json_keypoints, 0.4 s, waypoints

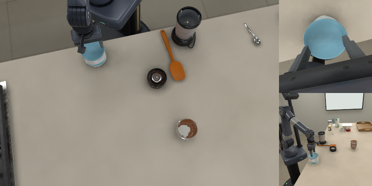R 357 175 1009, 1 0 -100, 71 -71 0, 75. Camera 651 597 1943, -23 -14 -96, -53 85 0
{"arm": {"points": [356.4, 174.3, 1129.2, 323.7, 208.2, 1009.0, 391.0, 141.2, 1009.4]}}

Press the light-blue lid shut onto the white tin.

{"arm": {"points": [356.5, 174.2, 1111.2, 323.5, 208.0, 991.1, 391.3, 141.4, 991.3]}}
